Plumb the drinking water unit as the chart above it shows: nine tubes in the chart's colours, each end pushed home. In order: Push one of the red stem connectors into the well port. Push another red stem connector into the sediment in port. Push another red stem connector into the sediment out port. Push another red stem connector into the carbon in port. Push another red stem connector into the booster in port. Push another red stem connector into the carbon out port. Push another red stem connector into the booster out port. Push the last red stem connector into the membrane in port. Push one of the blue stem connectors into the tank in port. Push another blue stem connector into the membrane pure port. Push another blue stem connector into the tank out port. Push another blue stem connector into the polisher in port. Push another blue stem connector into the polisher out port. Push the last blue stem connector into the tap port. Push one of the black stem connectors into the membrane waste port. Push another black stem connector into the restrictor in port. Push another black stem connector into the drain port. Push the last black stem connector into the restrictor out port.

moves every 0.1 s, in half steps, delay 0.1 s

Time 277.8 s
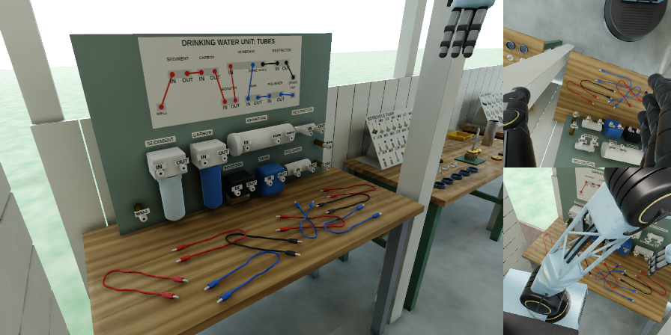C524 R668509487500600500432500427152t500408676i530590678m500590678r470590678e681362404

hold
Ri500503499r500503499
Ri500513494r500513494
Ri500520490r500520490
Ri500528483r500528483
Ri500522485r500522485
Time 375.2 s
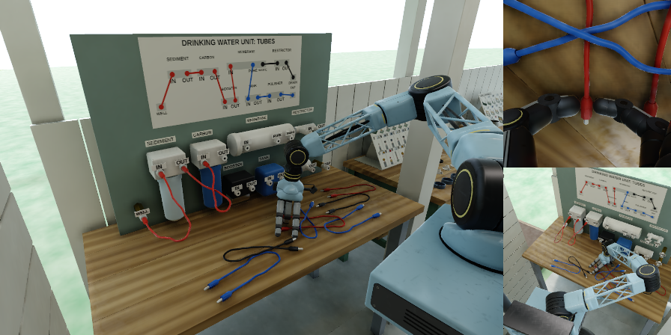C524 R535660490488599501492500400014t500480658i530625656m500517660r470625657e648545481

Rt500500499m500498499
Rt500505497i500497503m500489494r500497502
Rt500511493i500493506m500480488r500493506
Rt500514492i500490508m500476485r500493506
R500502500i500491508m500478486r500492506
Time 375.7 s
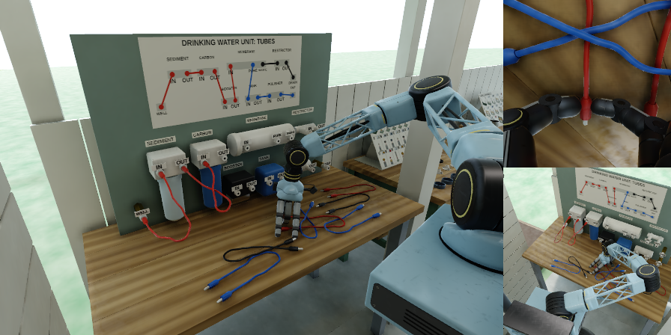C524 R535661490488599501492500400009t500481656i530625657m500513658r470620661e648545481

Rt500516492i500493506m500477486r500492506
Ri500493506m500477487r500492506
R501502503504500500500i500492507r500492505
hold
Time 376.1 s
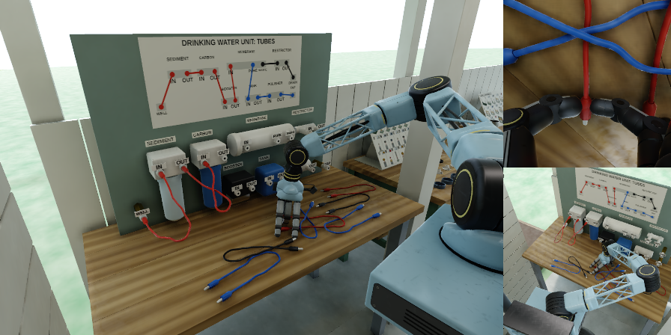C524 R535661490488599500493499400008t500482656i530623658m500513658r470615665e648545481

Ri500491507m500476485r500492505
Ri500503498r500504497
Ri500506495r500514489
Ri500508492
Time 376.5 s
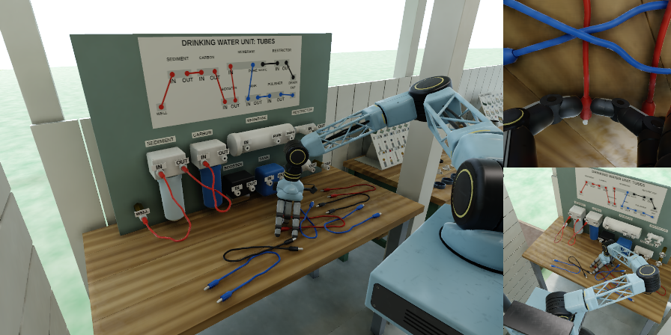C524 R535660490488599499493498400008t500482657i530621660m500513659r470612666e649545481

Ri500508492r500514488
Ri500501499r500505495
Ri500496504r500500499
Ri500495505r500498502
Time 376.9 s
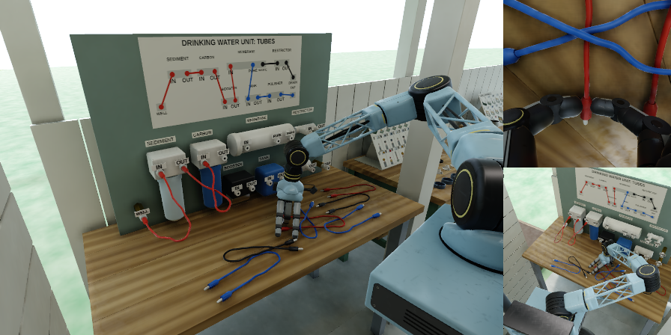C524 R535661490488599501493501400008t500482657i530629653m500514659r470627655e648545481

hold
hold
hold
R500474500e505486496
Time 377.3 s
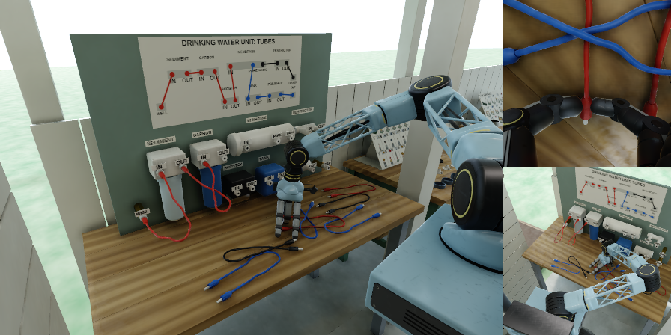C524 R535661490488599502493501400008t500482657i530626655m500514659r470625657e648545481

R500442500500502500500e515470490
R502410497501506503500e525450482
R503400495500512507500e533442476
R506392494501516510500e542436469
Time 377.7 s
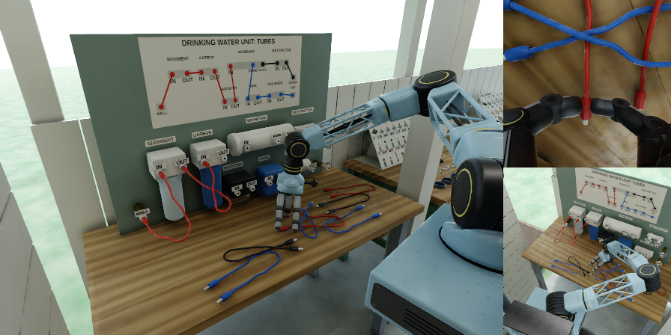C524 R535651490487599502491501400008t500482657i530625657m500513659r470625656e651539480

R506388490502520513500e545436464
R506382490503522514500e550438460
R506382490502524515500e548438456
R507382488502524515500e547438454
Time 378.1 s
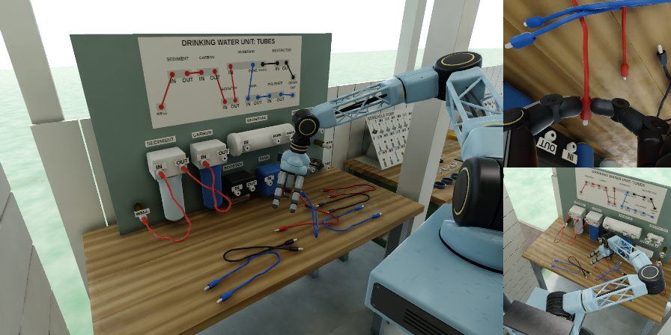C524 R536625488478597507475502403008t500482657i530625657m500513659r470625656e663523470

R506382490503522514500e543438451
R506382490504522512500e537440450
R506382490504522512500e533442450
R505382489504520512500e531442449
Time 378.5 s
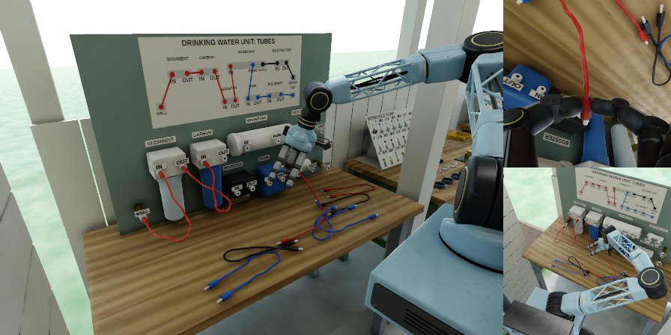C524 R537604486471595513461501408008t500482657i530625657m500513659r470625656e669513462

R505382491504520512500e528442447
R503382490504520512500e524444445
R505382489507520511500e523446443
R506382487507522511500e519444441
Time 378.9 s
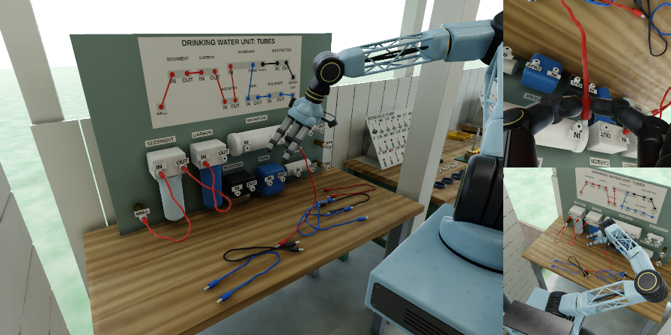C524 R538580484466592521448500415008t500482657i530625657m500513659r470625656e675501451

R506382487509524512500e517444438
R505384489509524512500e513446436
R505386489510522511500e510448438
R503388490508520510500e505454445
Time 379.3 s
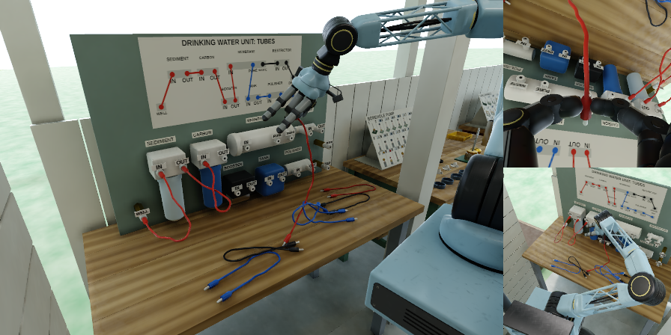C524 R540553482463586534433500426008t500482657i530625657m500513659r470625656e679487435

R503392490508516507500e501460452
R501410494504510505500e498472468
R499428497e496484484
R500460500500502500500e497492493
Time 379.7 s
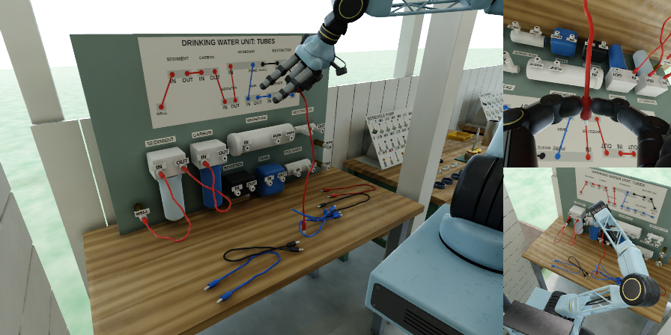C524 R540534480462583541426500432008t500482657i530625657m500513659r470625656e679482429

R502484501
hold
hold
R499502502
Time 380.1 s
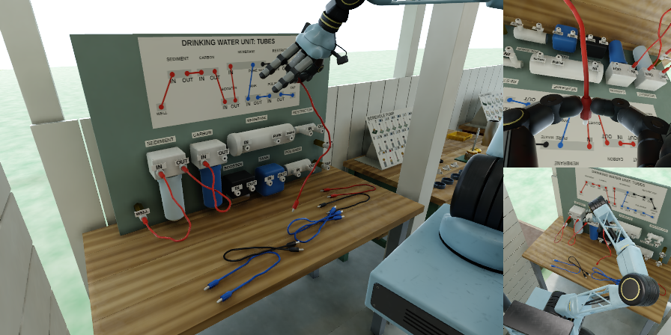C524 R540529480462583542426500433008t500482657i530625657m500513659r470625656e679481428

hold
hold
hold
hold
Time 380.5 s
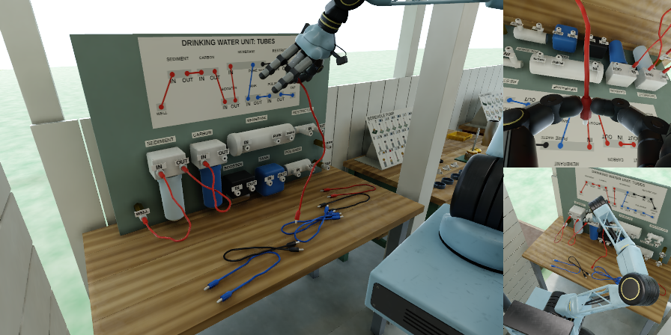C524 R540529481463583542426500433008t500482657i530625657m500513659r470625656e679480428

hold
hold
hold
hold
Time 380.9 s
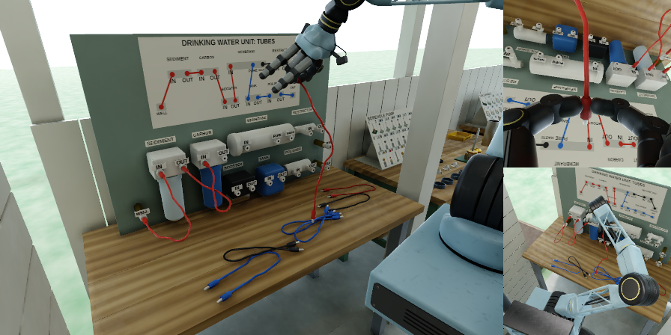C524 R540529481463583542426500433008t500482657i530625657m500513659r470625656e679481428

hold
hold
hold
hold
